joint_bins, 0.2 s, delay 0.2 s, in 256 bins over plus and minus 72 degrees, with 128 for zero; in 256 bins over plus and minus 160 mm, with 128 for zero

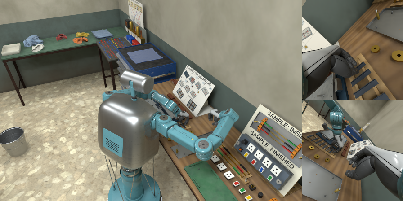R joints 100 106 -74 105 137 -72 -58, 391 -437 192, 15 21 -97, 55 79 26, 22, tips 15 29 124, 22 65 125, 4 65 125. L joints 93 -14 -92 89 45 -80 77, 428 -203 29, 0 0 -100, -87 49 0, 10, tips 15 -35 124, 21 -59 125, 4 -60 126. Torso joints 202. Base. Camera -764 -845 1198, 64 51 -57, 61 -79 -4

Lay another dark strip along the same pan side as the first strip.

128 128 128 128 128 128 128 59 128 128 128 128 128 128 128 128 128 128 128 128 128 128 128 128 1 128 128 128 128 128 128 128 128 128 128 128 128 128
